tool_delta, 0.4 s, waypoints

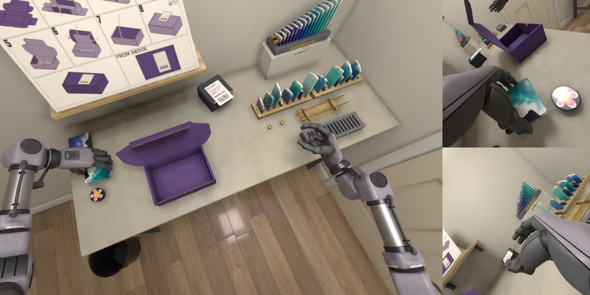R 274 611 282, -93 0 38, 38 0 93, 44, tips 15 17 124, 23 76 126, 5 76 125, -11 40 66, -27 38 59. L -478 751 202, -1 100 0, -96 -1 -28, 85, tips 15 3 125, 25 -96 125, 5 -97 125, -15 -97 122, -37 -91 108. Base. Head 0 69. Camera 1661, 0 93 36, 100 0 0

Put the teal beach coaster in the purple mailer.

R500500500500500500499t500500500i500500500m500500500r500500500l500500500 L609418464501500497485t501483502i499510501m500507500r500502500l500500500 B500500500
